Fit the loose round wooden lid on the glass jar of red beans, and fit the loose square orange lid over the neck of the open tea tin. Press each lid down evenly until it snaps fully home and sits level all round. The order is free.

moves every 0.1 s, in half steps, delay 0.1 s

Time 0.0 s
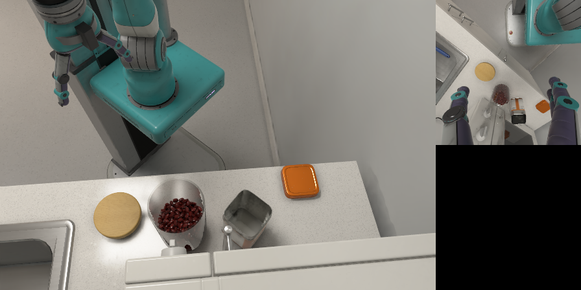C561 R451606339500600500565500576106t500437622i510562623m490562623e456576399

hold
R499514492500490500500
R497536480500474500500
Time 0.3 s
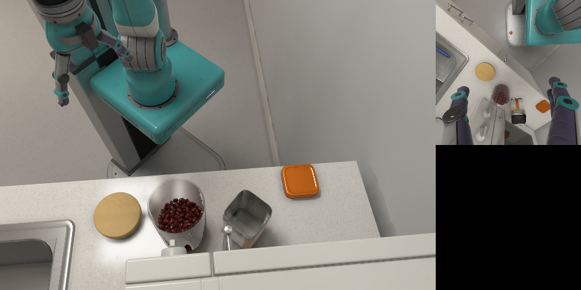C561 R451606339500600500564500577106t500437622i510562623m490562623e456576399

R498554468498462502500
R497564462498454502500
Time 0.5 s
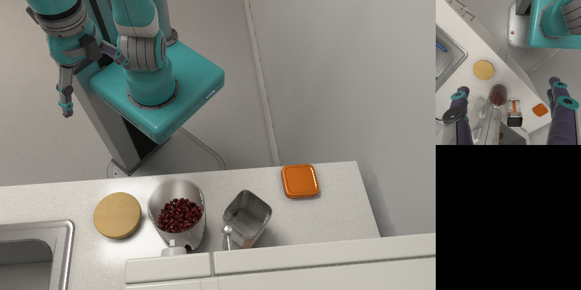C561 R451611336499600500554500584106t500437622i510562623m490562623e456576398

R497568462498452502500
R495570460498450500500
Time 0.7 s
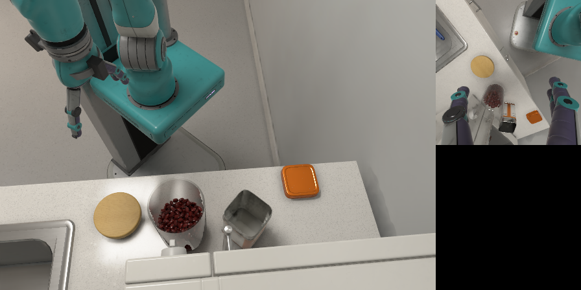C561 R451618332499600500539501592106t500437622i510562623m490562623e455576397

R495570460498450502500
R497570460498450502500
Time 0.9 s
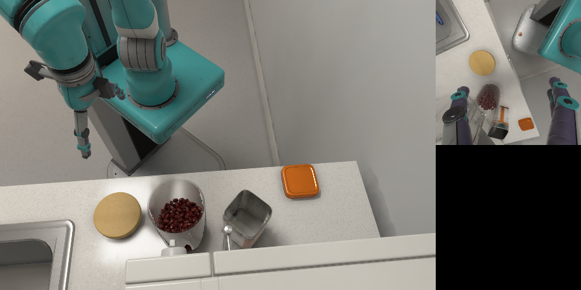C561 R450626328499600499521501598106t500437622i510562623m490562623e455576394

R497568462498450502500
R495568462498450502500
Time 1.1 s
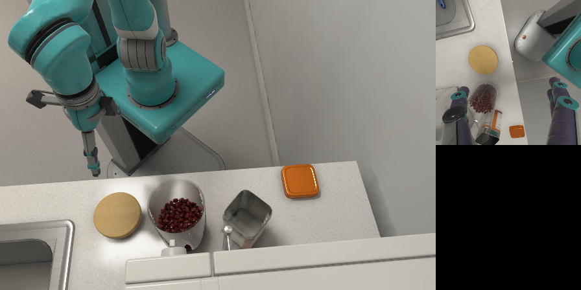C561 R450633324498600499502501600106t500437622i510562623m490562623e455576391

R495570460498450502500
R497570460498450502500
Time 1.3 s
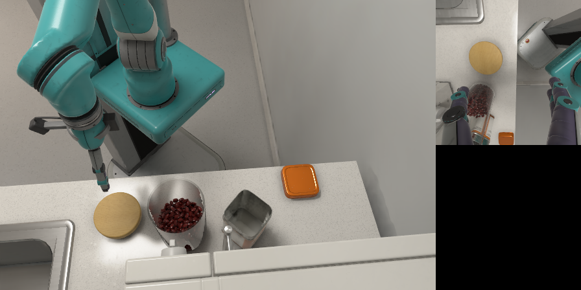C561 R449640319498600498484501599106t500437622i510562623m490562623e455577387

R497570460498450502500
R497566462498452504500
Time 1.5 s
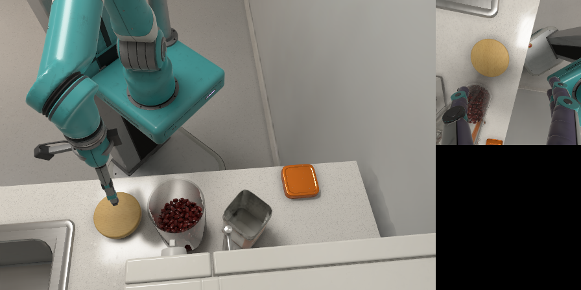C561 R449648315498600498466501594106t500437622i510562623m490562623e454578382

R496558466498458504500
R496548472498464502500
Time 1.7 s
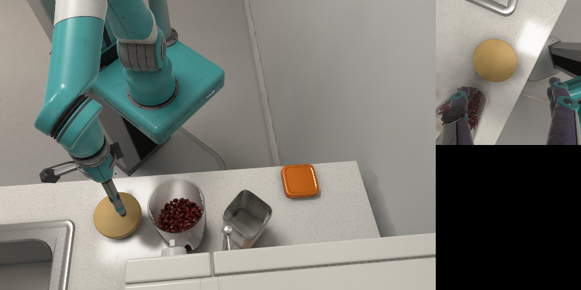C561 R449655311497600497450501587106t500437622i510562623m490562623e454579376

R497532482498476500500
hold
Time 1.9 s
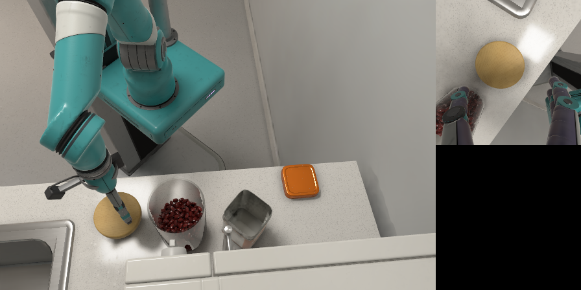C561 R449660308497600497440501580106t500437622i510562623m490562623e454581372

hold
hold
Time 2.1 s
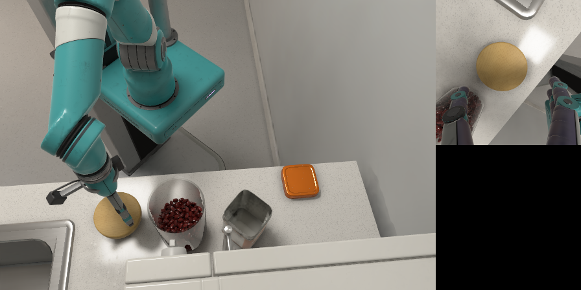C561 R449661308497600496438501579106t500437622i510562623m490562623e454581371

hold
R499522488502486502500
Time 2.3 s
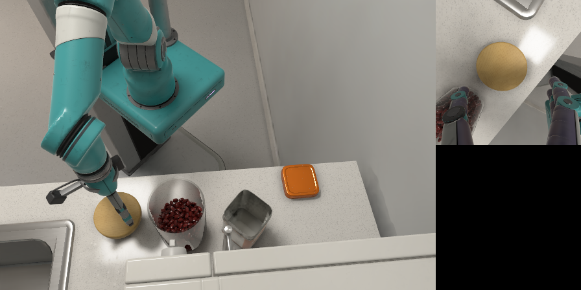C561 R449661308497600496438501579106t500437622i510562623m490562623e454581371

R497542478502472504500
R496550476500472502500
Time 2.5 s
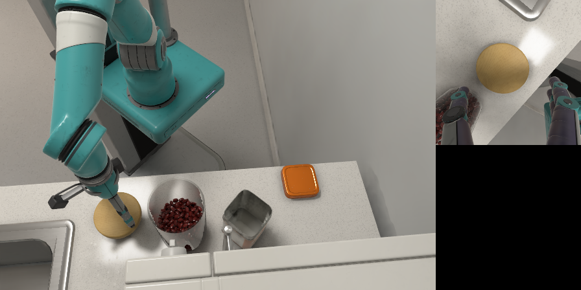C561 R448664306497600497433500574106t500437622i510562623m490562623e454582370

R497548482500478502500
R499540492500488502500
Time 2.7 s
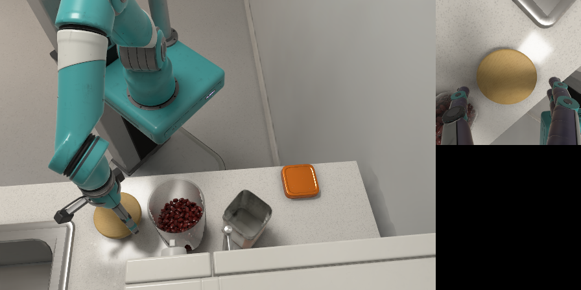C561 R448669304496600497426499567106t500437622i510562623m490562623e454584366

R500532496
R500518500
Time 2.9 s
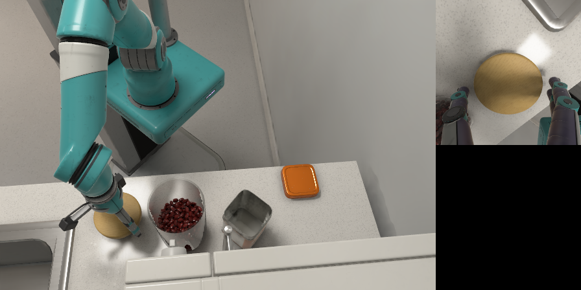C561 R448673303496600497424499565106t500437622i510562623m490562623e454585363

hold
R500500500
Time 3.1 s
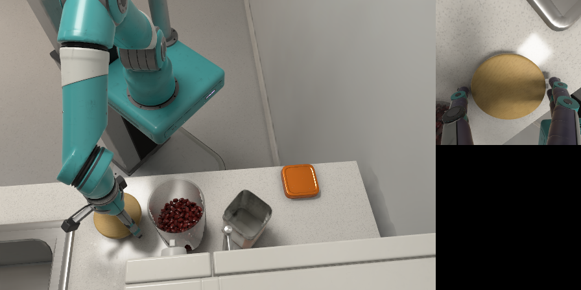C561 R448675303496600497424499565106t500437622i510562623m490562623e453586362

hold
Rt500504500i500496500m500496500
Rt500505500i500495500m500495500
hold
Rt500504500i500496500m500496500
Rt500504500i500496500m500496500
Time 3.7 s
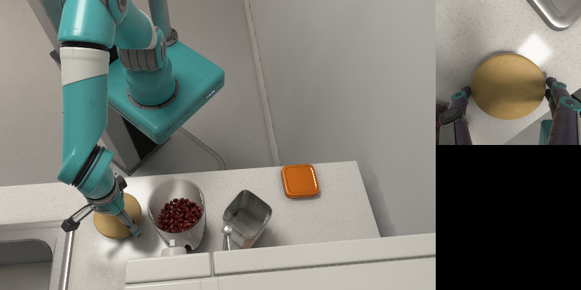C561 R448675303496600497424499565099t500443623i510556624m490556624e453586362

Ri500496500m500496500
Rt500503500i500496500m500496500
Rt500504502i500497501m500497501
Rt500518503i500487502m500487502
Rt500532501i500477502m500477502
R500496500t500535500i500474502m500474502
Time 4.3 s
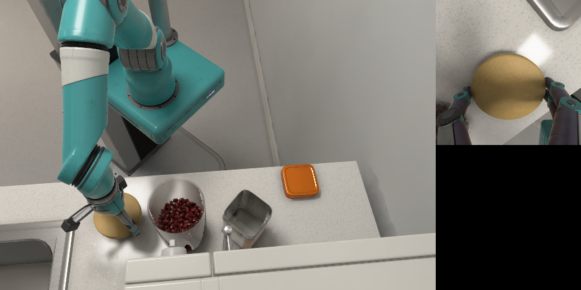C561 R448675303496600497424499565094t500445623i510553624m490553624e453586362

R500480500t500535499i500472501m500472501
R500458500m500471501
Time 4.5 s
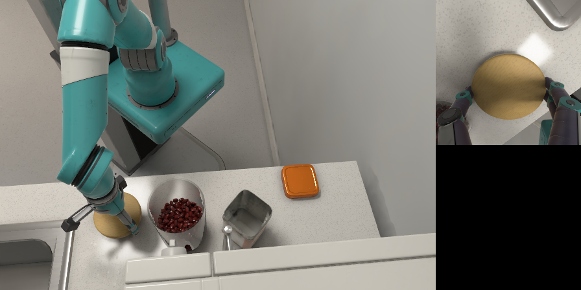C561 R448675303496600497424499565092t500447623i510553624m490553624e453585362

R500438500i500471501
R500424500500498500500
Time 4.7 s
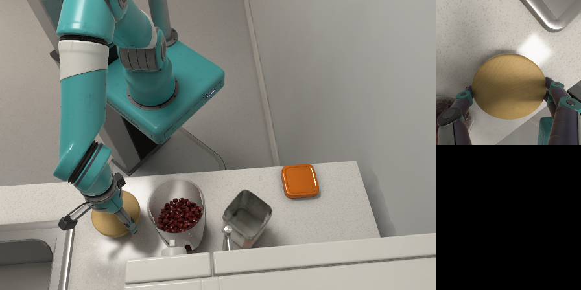C561 R448670303496600496424499565091t500447623i510553624m490553624e454584364

R500414500500492500500
R502408500500484498500
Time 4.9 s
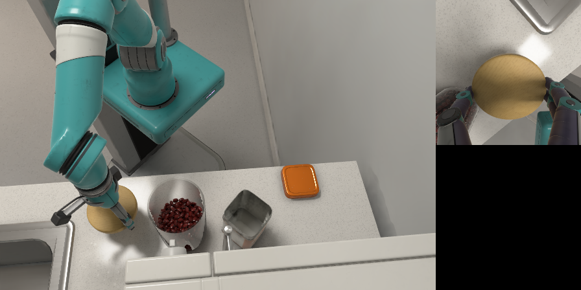C561 R448662303496600496423499564091t500447623i510553624m490553624e454583367

R506410498502466498500
R510414497502446500500
